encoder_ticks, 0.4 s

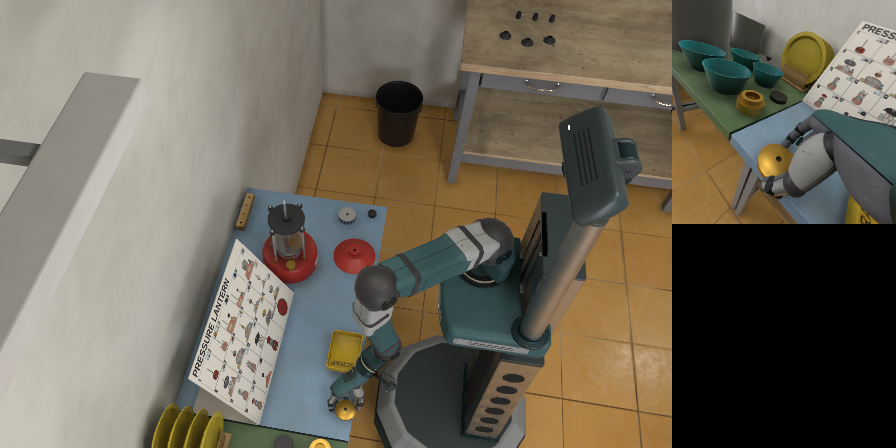R joints -41 70 125 -59 29, 361 302 13, -6 34 -94, 95 31 6, 33, tips 16 13 125, 15 80 125, 7 44 66. Torso joints 785. Base. Camera 280 920 1763, 10 -57 -81, -99 -16 0
1580,2844,3466,1378,2379,33,16,13,125,15,80,125,7,44,66,785,0,0,2048

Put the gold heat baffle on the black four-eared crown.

1584,2830,3471,1387,2377,19,15,18,124,15,74,125,7,44,66,785,0,0,2048
